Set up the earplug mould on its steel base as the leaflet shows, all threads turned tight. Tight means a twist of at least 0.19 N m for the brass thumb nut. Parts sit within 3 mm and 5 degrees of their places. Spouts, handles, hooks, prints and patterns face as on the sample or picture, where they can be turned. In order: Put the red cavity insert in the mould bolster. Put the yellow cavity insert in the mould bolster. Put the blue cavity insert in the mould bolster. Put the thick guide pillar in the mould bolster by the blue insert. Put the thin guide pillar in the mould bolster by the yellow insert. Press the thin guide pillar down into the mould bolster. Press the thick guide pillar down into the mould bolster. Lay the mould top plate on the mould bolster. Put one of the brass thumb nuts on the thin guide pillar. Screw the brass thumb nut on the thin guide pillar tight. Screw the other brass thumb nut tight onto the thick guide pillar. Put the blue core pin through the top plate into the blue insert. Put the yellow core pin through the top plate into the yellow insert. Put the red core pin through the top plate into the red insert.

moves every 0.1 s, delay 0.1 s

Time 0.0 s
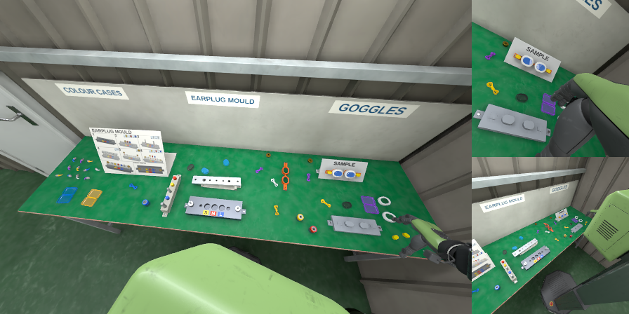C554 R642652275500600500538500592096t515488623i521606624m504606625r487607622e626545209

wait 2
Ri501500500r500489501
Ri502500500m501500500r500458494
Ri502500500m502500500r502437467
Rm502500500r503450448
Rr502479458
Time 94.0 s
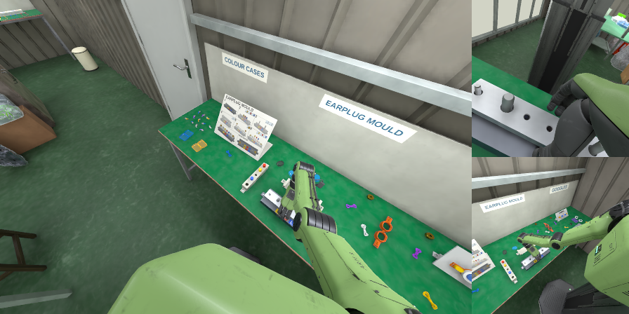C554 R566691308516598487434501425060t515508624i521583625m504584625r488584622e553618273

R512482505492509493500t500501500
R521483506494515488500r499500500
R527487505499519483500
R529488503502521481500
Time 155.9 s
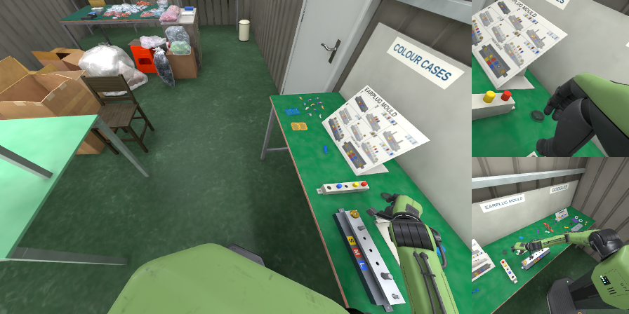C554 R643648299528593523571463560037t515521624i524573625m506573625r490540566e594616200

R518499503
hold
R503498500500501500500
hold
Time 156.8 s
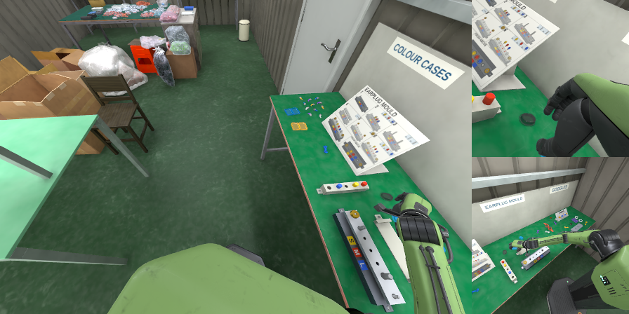C554 R650647300530593523573462556037t515521624i524573625m506573625r490540566e596615204

B497500476
B497500469
R500500499 B496500464
R500500499 B495500458
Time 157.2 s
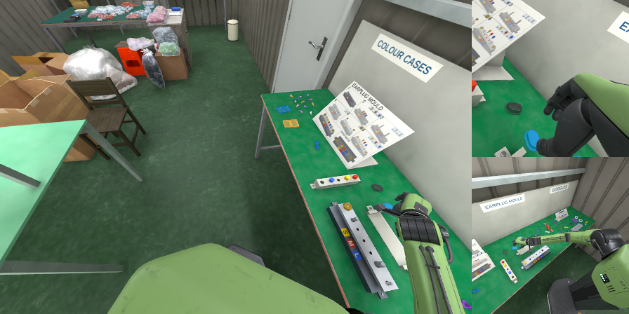C554 R650647300530593523573462556037t515521624i524573625m506573625r490540566e596615204

B495500452
R500499499 B494500446
B494500440
B493500436
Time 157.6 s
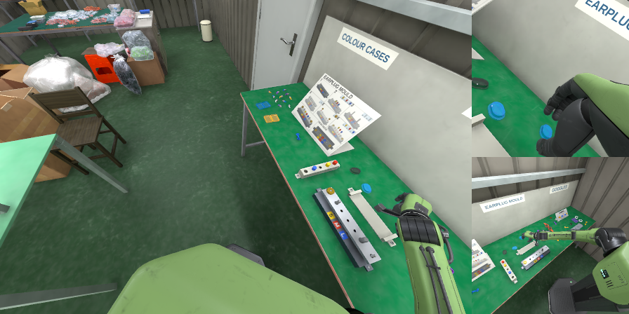C554 R650648300530593523573462556037t515521624i524573625m506573625r490540566e596615203

R500499499 B493501432
B492501428
B492501424
B491501422
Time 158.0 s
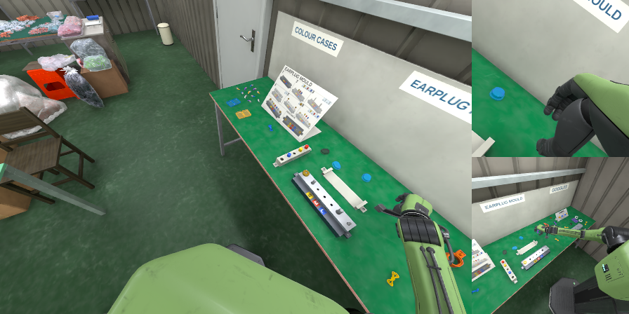C554 R650647299530593523573462556037t515521624i524573625m506573625r490540566e596615203

R500500500 B491501419
B491501417
B491501416
B491501416
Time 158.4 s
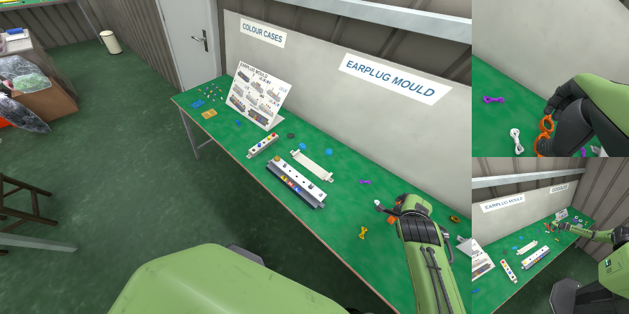C554 R650648300530593523573462556037t515521624i524573625m506573625r490540566e596615203

B491501416
B491501415
B491501416
B491501418
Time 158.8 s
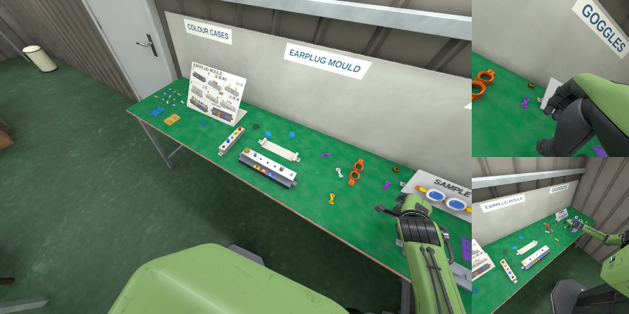C554 R650648299530593523573462556037t515521624i524573625m506573625r490540566e596615203

B491501420
R500499500 B491501422
B492501425
B492501429
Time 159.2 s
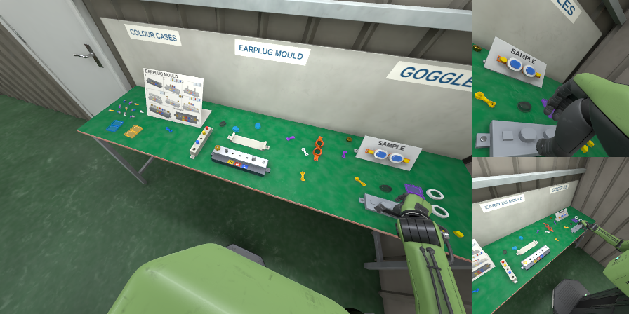C554 R650648299530593523573462556037t515521624i524573625m506573625r490540566e596615203

B493501433
B493501437
B494501441
R500499501 B495501447
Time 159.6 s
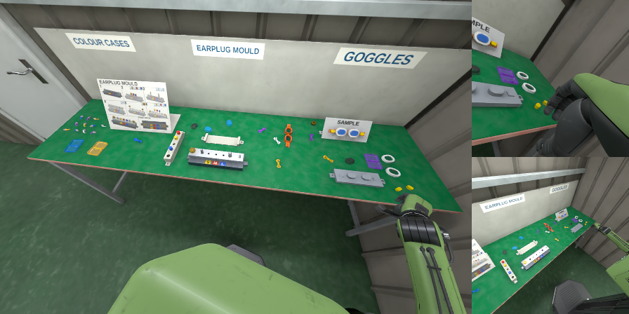C554 R650648299530592523573462556037t515521624i524573625m506573625r490540566e596615203

B495501453
B495501458
R499500501 B496500465
B497500471
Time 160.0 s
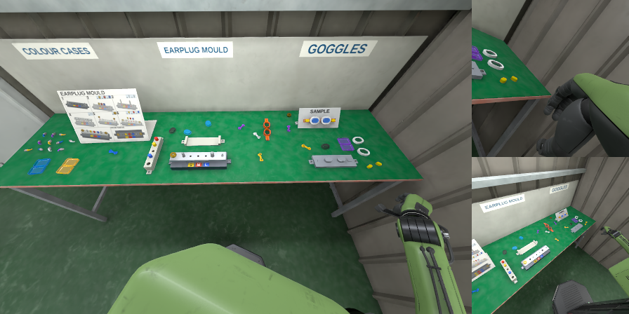C554 R650647300530593523573462556037t515521624i524573625m506573625r490540566e596615203

B498500477
B499500484
R500500501 B500500491
B501500498
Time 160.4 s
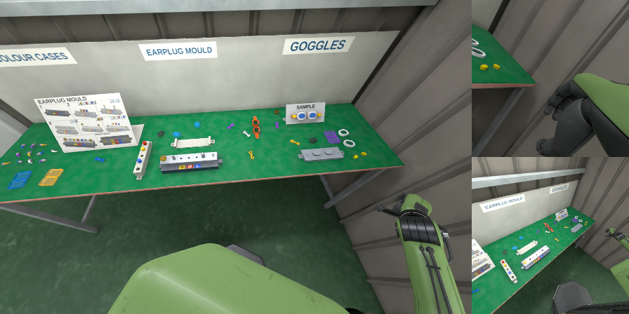C554 R650648300530593523573462556037t515521624i524573625m506573625r490540566e596615203

B504500507
B509501518
B515501530
R500500503 B521501539
